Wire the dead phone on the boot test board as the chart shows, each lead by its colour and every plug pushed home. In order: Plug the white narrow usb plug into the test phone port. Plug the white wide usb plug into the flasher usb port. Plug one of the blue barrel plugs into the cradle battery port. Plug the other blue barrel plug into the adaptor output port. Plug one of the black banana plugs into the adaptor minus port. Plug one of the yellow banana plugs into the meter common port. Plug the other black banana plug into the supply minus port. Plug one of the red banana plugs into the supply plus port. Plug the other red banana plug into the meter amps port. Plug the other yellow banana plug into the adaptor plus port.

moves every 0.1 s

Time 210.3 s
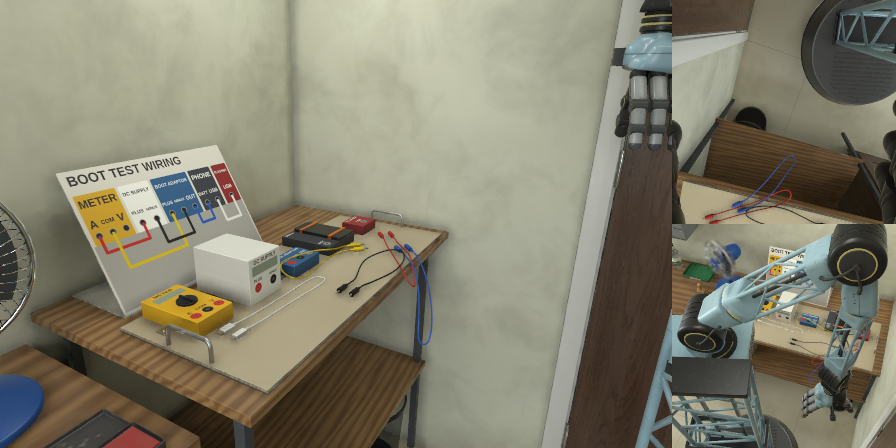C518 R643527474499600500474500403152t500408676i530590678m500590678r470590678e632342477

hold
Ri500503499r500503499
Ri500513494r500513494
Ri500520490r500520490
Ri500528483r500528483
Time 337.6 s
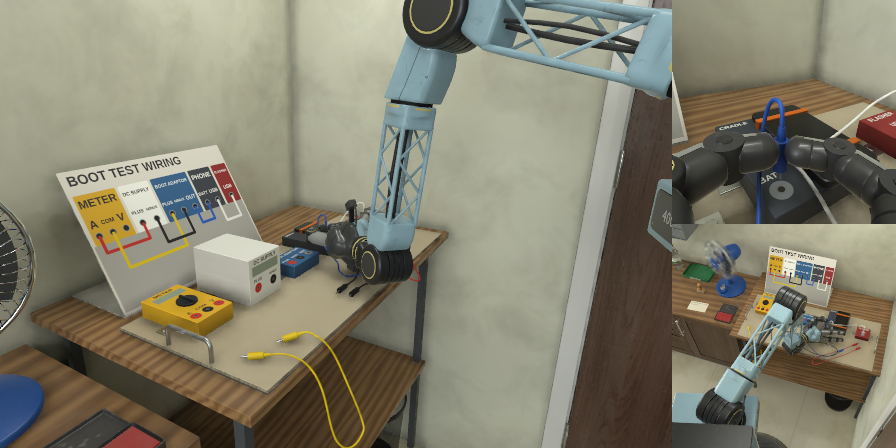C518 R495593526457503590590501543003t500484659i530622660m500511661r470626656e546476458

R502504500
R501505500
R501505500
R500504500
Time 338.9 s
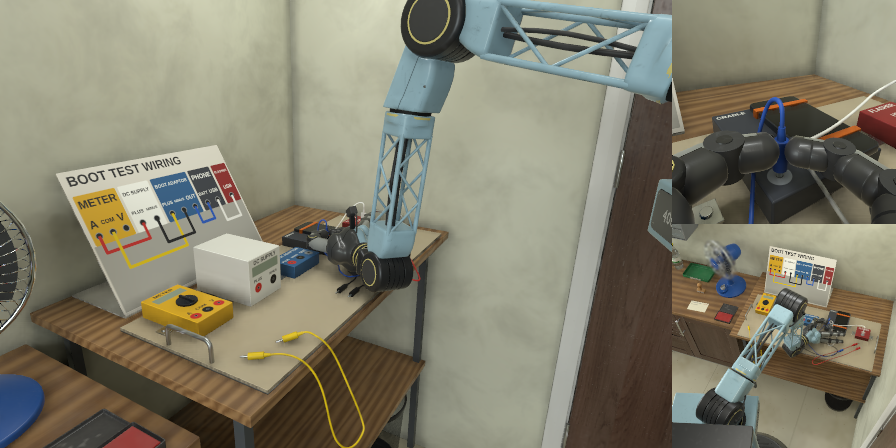C518 R496597526457503590590501543003t500484659i530622660m500511661r470625656e545480459

R500506499
R500506499
R500507499
R500508499
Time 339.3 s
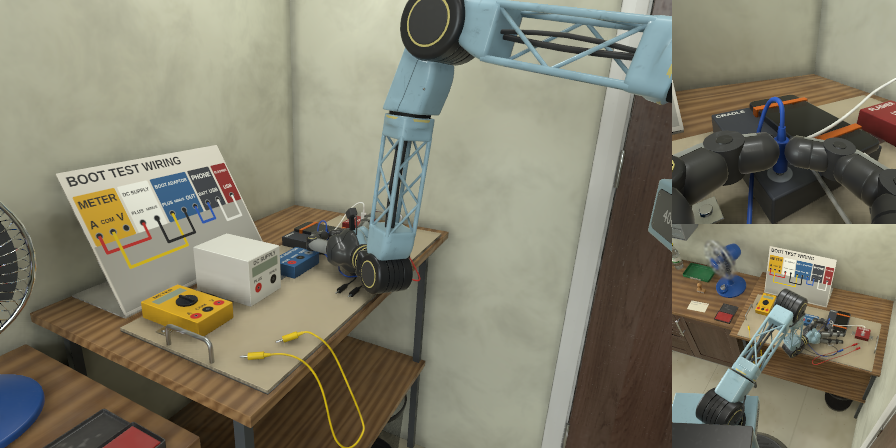C518 R496598526457503590590501543003t500484659i530622660m500511661r470625656e545481459

R500508499
R500509499
R500507499
hold
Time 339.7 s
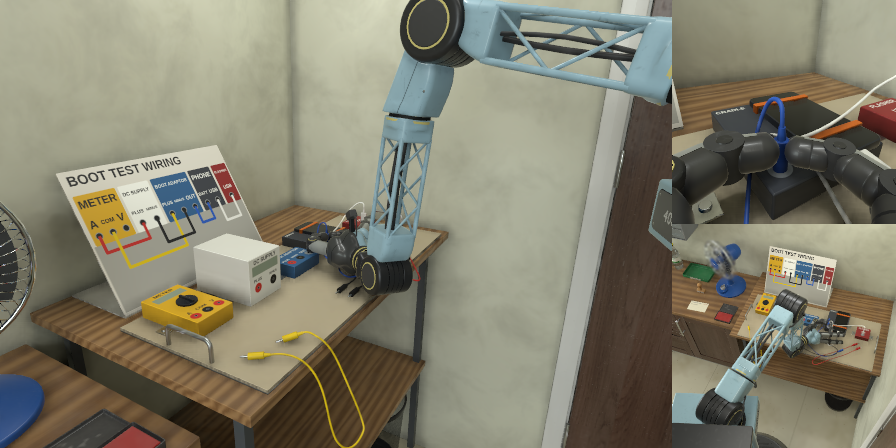C518 R496599526457503590590501543003t500484659i530622660m500511661r470625656e545482459

R500507499
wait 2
R500505499t500499499m500504499r500499501
R500502499t500495499m500508499
Rt500491499m500513499
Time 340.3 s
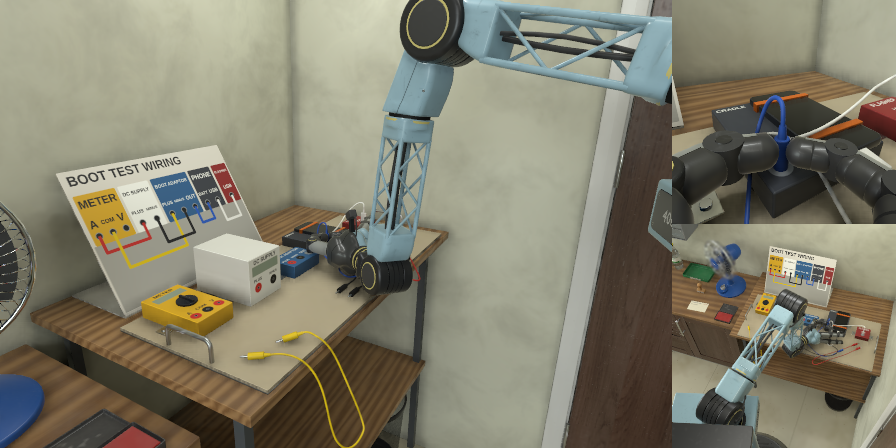C518 R496599526457503590590500543004t500484658i530622660m500512660r470625657e545482459

R501500500t500490500
Rt500495500m500505500
R501499499500501500500
R506490491496501498500
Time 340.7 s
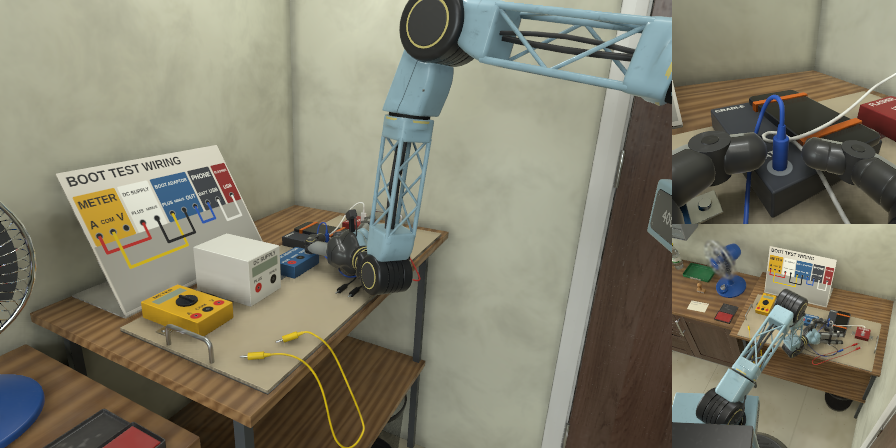C518 R496599526458504591591500542023t500476657i530622660m500523660r470624657e545481459

R512480484491501496500
R514478487486501494500e525445502
R511483494481502491500e533441502
R510487500478502489500
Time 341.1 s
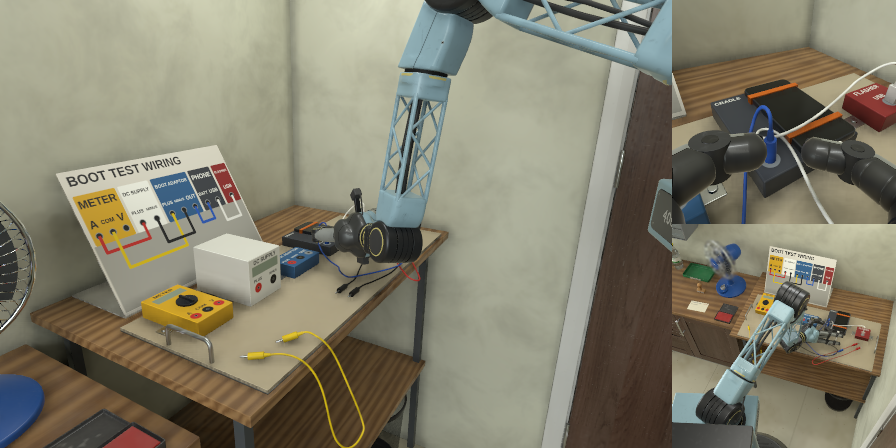C518 R501592521461525588591500540023t500476658i530622660m500522660r470624657e554461459

R509489501476502489500
R508490503476502489500
R508491504477501489500
R507491504477501490500
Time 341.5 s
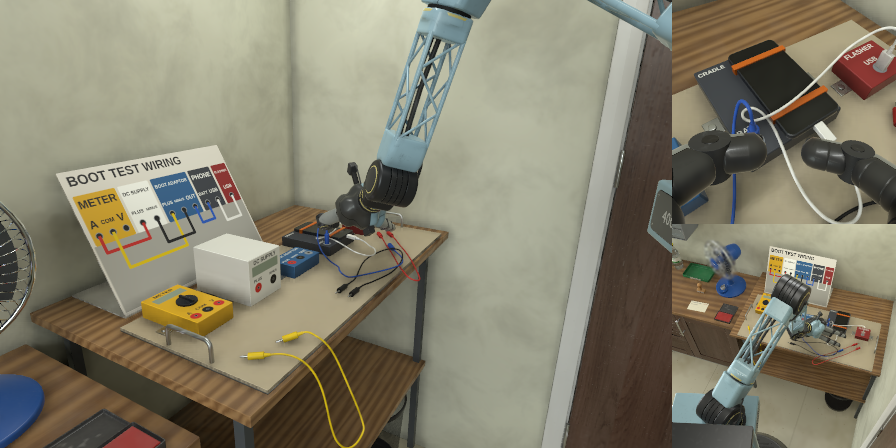C518 R505589522469559575592500538023t500476658i530622660m500522660r470624657e566440454

R506492503480500491500
R506494503483499492500
R506496504485498493500
R506495504486495493500
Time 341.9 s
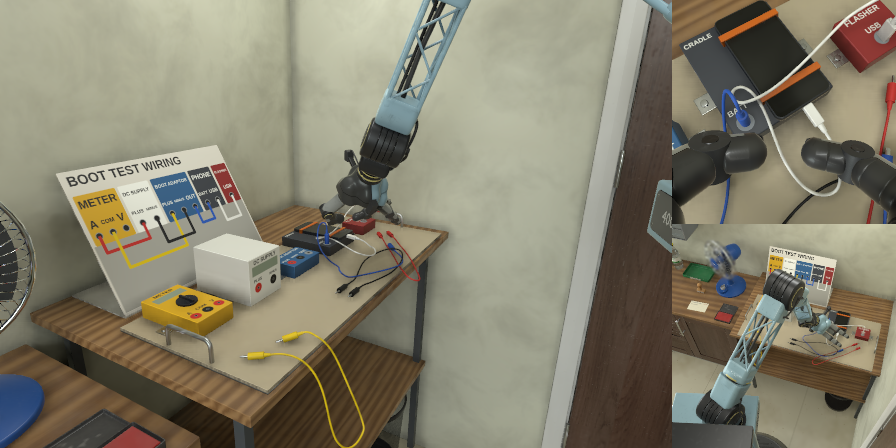C518 R507587522476579557592500540023t500476658i530622660m500522660r470624657e568430447

R508496504486487492500
R510496505488478493500
R512498505491473494500
R515500506494472494500e518500518
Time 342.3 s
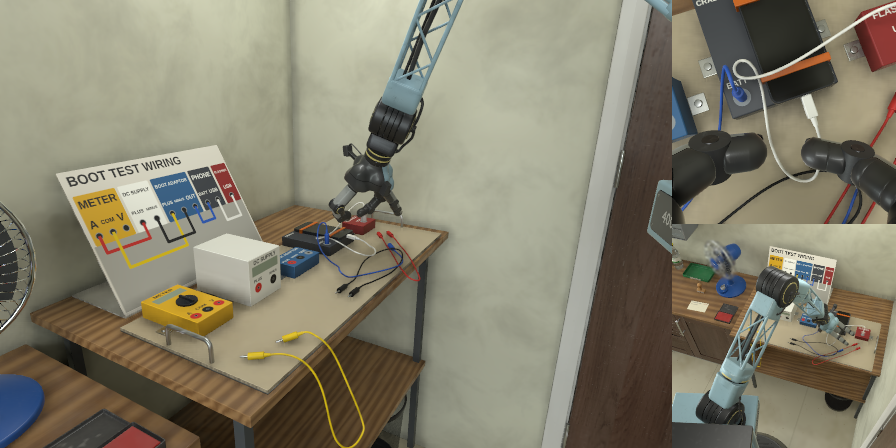C518 R511585524471589535576499564023t500476658i530621660m500522660r470624657e568428444

R512501504496472495500e521502521
R510501503496471495500e521504522
R511501505497471495500e517506519
R511501505497472495500
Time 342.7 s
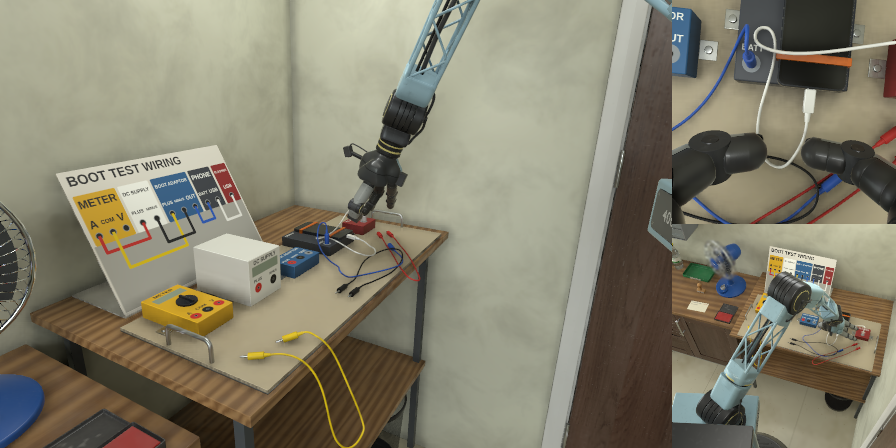C518 R515585525467593519547498588023t500476658i530621660m500522660r470624657e575429452

R510501504498472495500
R510500505499471495500
R510500505499472494500
R509500504499472494500
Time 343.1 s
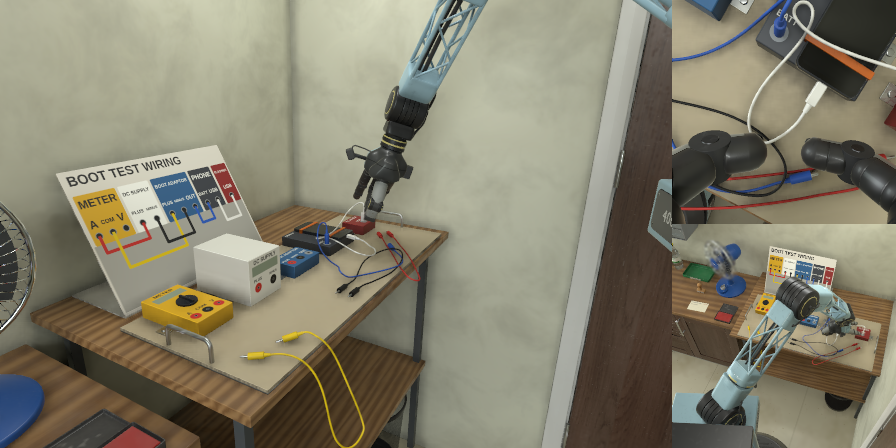C518 R520585527471596502499498600023t500476658i530621660m500522660r470624657e579433458

R509500504500472495500
R509500504501472495500
R508500503502473495500
R507500502502475495500
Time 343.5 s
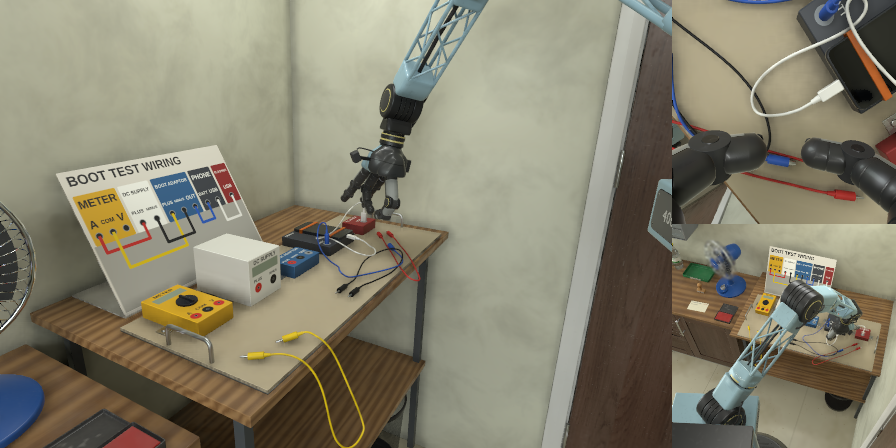C518 R523586528479598493457498590023t500476658i530621660m500522660r470624657e580436462

R507499503502478496500
R506499503502481497500
R505500502502484498500
R504500501501488498500
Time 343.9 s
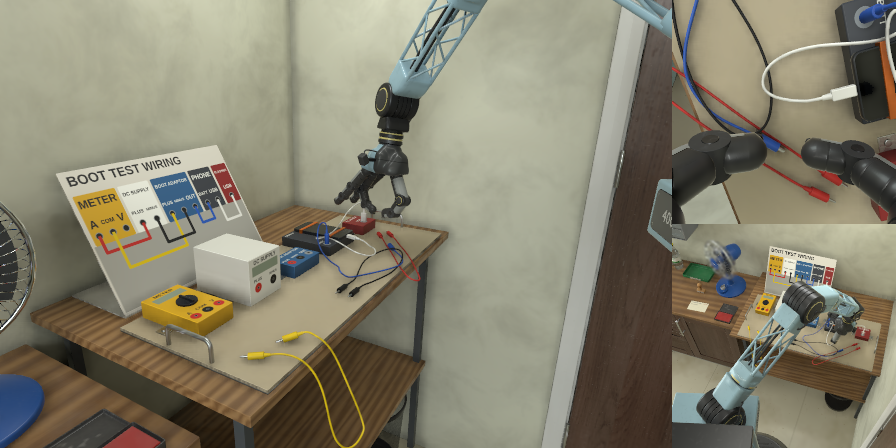C518 R526585529486599491432497573023t500476658i530621660m500522660r470624657e580438463

hold
hold
hold
hold
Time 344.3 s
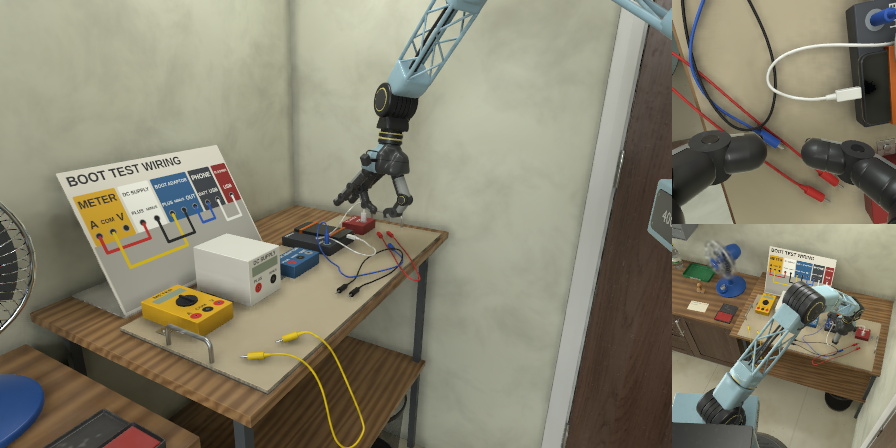C518 R527585529488599490429498570023t500476658i530621660m500522660r470624657e580438463

R501495500501493499500
R502490500502486499500
R504487501503482498500
R505487502503479498500
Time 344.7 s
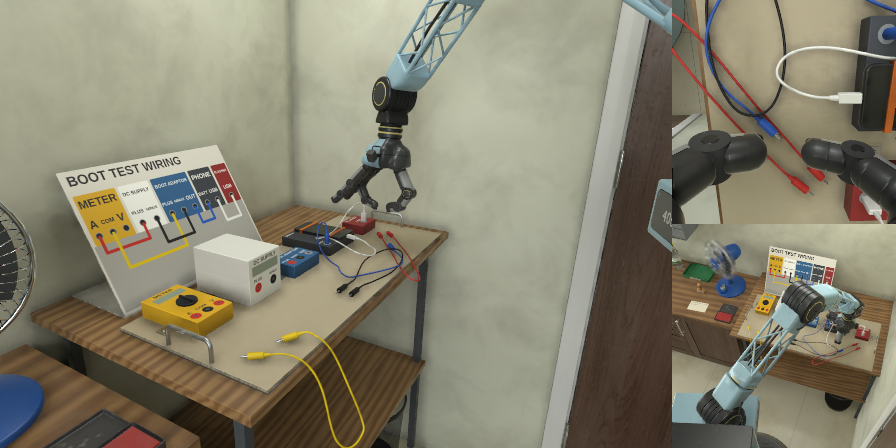C518 R528582530491599491417497556023t500476658i530621660m500522660r470624657e581436462

R504490502503476498500
R505494501504474498500
R506497501504473498500
R506499502504473499500
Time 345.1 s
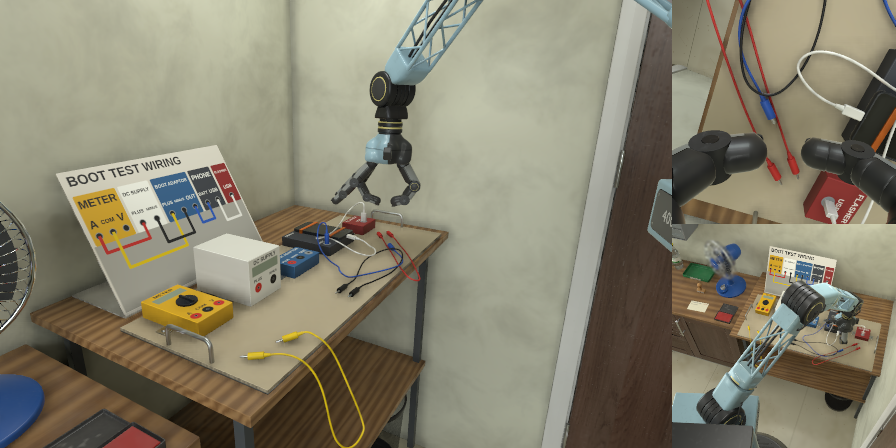C518 R531579530497600495401497515023t500476658i530621660m500522660r470624657e583434462

R506501502505474500500
R506504501505474500500
R506511501504474500500
R506521502504476501500
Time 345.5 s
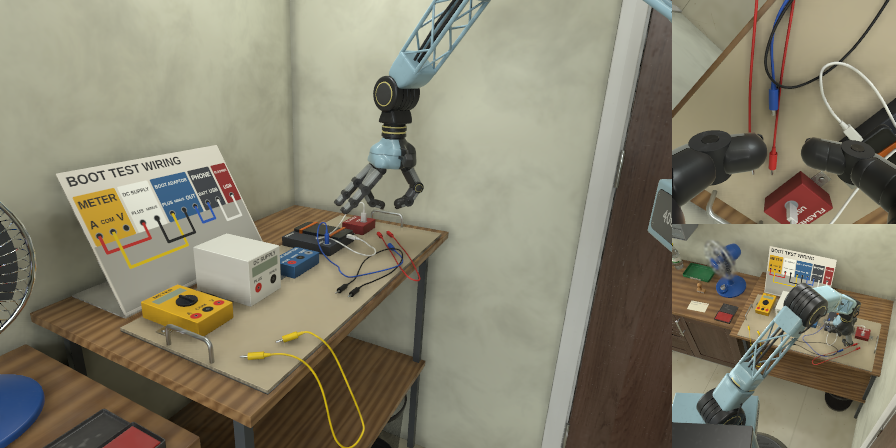C518 R533581531497600501402497479023t500476658i530621660m500522660r470624657e587433463

R505531501503479501500
R504536500503482501500
R503535500502487501500
R503531501502491501500
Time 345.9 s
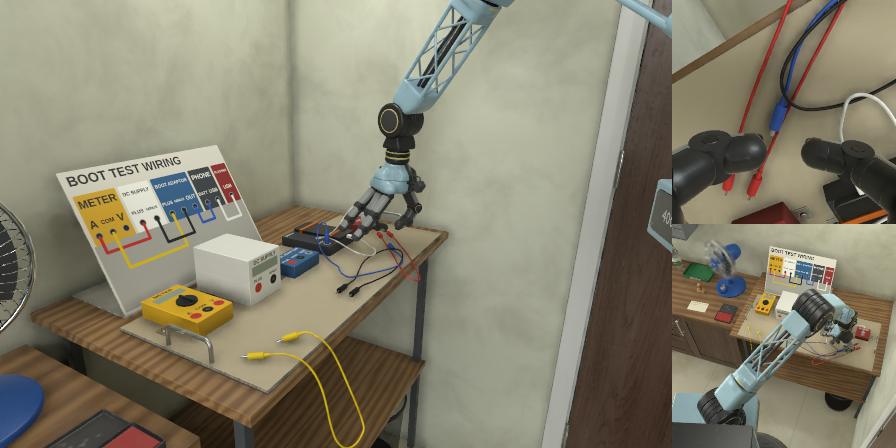C518 R535597532495600504412497452023t500476658i530621660m500522660r470624657e588440469

R502525501502494501500
R501519500501496501500
R500510499500498501500
hold
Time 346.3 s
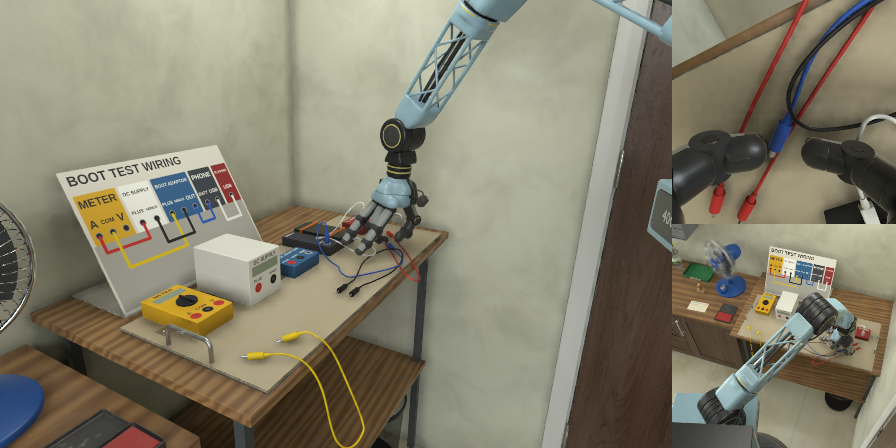C518 R535604532494600504415497447023t500476658i530621660m500522660r470624657e588446473

hold
R500499500
Rt500498500m500501500
R500501502
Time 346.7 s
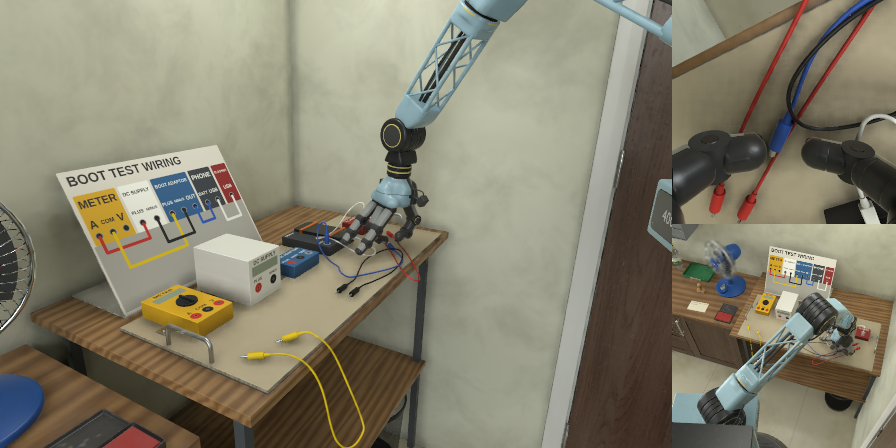C518 R535604532493600504415497447024t500475657i530621660m500523660r470624657e589446473

R498503503501500499500
R498505503
R498505502500499500500
R501504502
